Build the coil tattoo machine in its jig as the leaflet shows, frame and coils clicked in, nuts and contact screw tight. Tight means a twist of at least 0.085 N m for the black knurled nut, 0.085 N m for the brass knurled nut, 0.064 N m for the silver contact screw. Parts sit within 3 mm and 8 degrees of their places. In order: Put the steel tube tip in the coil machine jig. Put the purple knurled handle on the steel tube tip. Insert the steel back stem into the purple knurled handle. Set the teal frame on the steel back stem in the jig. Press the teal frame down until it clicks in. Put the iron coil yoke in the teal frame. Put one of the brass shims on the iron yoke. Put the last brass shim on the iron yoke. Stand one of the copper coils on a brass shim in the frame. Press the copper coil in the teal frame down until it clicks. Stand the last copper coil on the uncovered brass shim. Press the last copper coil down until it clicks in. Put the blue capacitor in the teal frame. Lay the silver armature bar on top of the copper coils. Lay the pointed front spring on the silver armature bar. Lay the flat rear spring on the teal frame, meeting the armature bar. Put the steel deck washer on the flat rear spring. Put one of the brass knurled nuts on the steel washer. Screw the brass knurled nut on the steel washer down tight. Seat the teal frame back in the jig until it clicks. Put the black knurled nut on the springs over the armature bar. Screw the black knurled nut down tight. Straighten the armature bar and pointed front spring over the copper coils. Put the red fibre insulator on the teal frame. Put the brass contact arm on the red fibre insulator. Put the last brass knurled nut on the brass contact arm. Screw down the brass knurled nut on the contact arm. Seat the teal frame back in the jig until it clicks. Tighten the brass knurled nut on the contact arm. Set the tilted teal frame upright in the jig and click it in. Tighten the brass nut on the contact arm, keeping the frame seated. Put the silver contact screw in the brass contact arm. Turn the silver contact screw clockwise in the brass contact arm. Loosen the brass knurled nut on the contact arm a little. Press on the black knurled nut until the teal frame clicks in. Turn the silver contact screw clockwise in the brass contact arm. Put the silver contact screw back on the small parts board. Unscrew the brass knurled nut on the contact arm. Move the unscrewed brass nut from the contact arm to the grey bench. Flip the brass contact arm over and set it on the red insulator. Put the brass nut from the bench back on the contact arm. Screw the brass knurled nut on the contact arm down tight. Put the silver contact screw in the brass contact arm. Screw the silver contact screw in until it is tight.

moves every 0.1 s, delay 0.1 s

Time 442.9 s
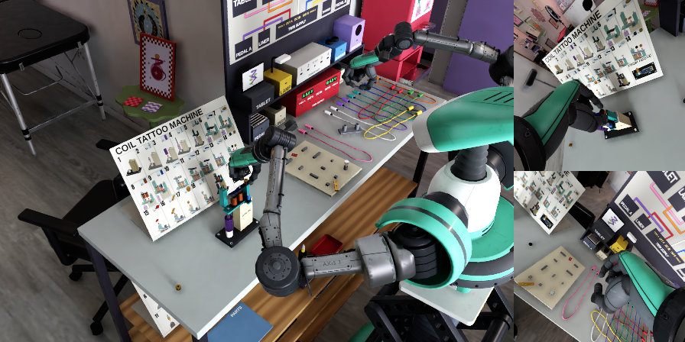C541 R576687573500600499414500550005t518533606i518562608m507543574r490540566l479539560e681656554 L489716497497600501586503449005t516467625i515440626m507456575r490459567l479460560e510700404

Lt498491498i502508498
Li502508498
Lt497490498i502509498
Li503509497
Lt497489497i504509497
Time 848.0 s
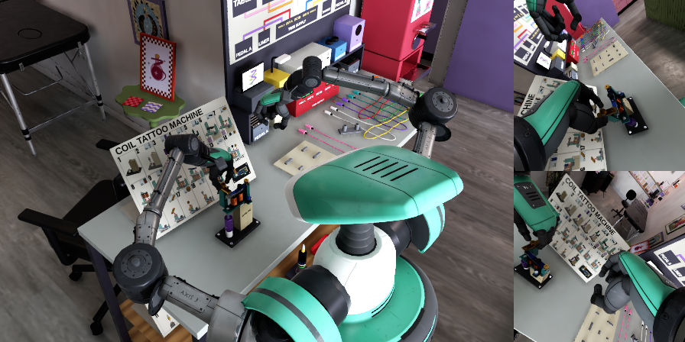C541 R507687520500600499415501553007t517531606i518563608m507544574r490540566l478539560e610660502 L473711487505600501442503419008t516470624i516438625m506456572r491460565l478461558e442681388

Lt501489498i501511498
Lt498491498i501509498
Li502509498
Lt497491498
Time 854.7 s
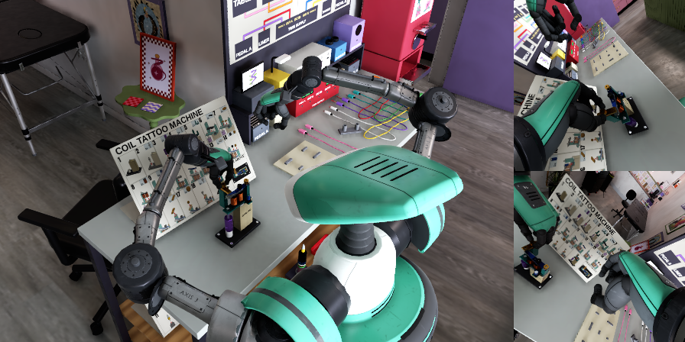C541 R507687520500600499415501553007t517531606i518563608m507544574r490540566l478539560e610660502 L473711487505600501442503419001t512465624i521443625m506456572r491460565l478461558e442681388

Li501511497
Lt496497500i503503500
Lt494500500i504500500
Lt494501499i504498499
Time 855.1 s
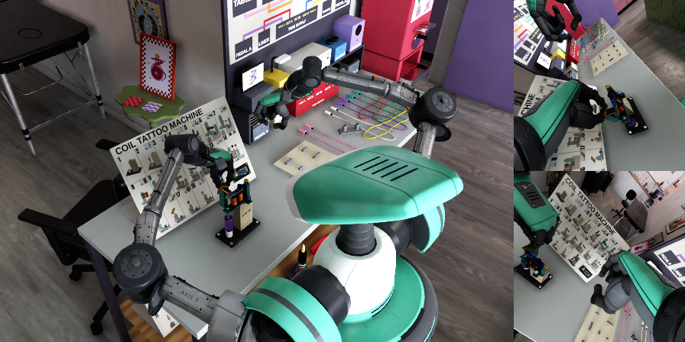C541 R507687520500600499415501553007t517531606i518563608m507544574r490540566l478539560e610660502 L473711487505600501442503419000t506463625i526445626m506456572r491460565l478461558e442681388

Lt498503499i501496499
Lt504506500i495494500
Lt510507500i490494500
Lt512505500i489496500
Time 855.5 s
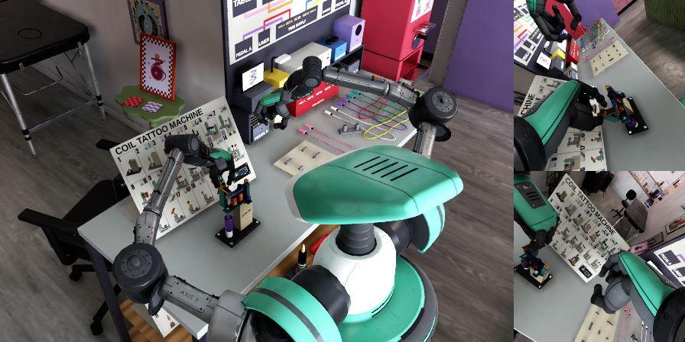C541 R507687520500600499415501553007t517531606i518563608m507544574r490540566l478539560e610660502 L473711487505600501442503419004t506467624i525440625m506456572r491460565l478461558e442681388

Lt509500499i493500500
Lt504494499i497506499
Lt502490498i501510498
Lt501489498i502511498
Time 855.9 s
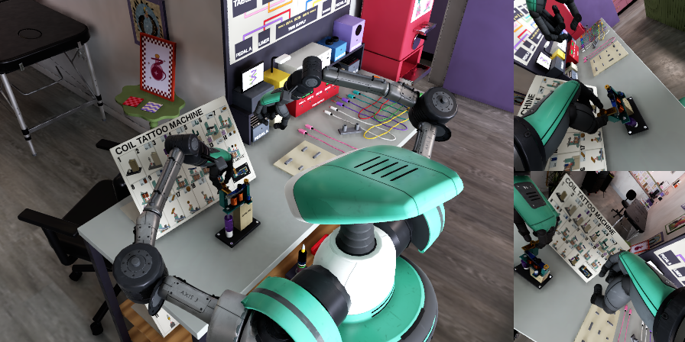C541 R507687520500600499415501553007t517531606i518563608m507544574r490540566l478539560e610660502 L473711487505600501442503419004t516467624i516441625m506456572r491460565l478461558e442681388

Lt498491498
hold
Lt497491498i502509497
Lt497490498i503509497
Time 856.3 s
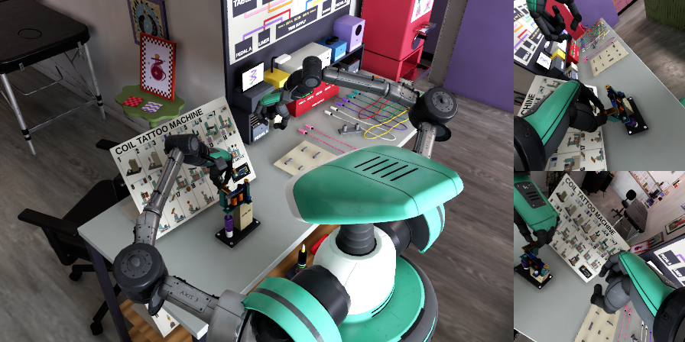C541 R507687520500600499415501553007t517531606i518563608m507544574r490540566l478539560e610660502 L473711487505600501442503419002t515466624i517442625m506456572r491460565l478461558e442681388

Li504510497
Lt497489498
Lt496488498i502511497
Li501510497
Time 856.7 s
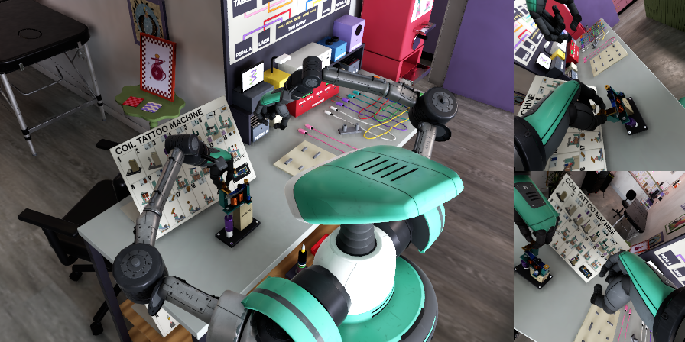C541 R507687520500600499415501553007t517531606i518563608m507544574r490540566l478539560e610660502 L474711487505600501442503419000t513465625i522444625m506456572r491460565l478461558e442681388

L499501501t498488497
Lt497493498i501505498
Lt493497499i503499500
Lt491500498i505496500
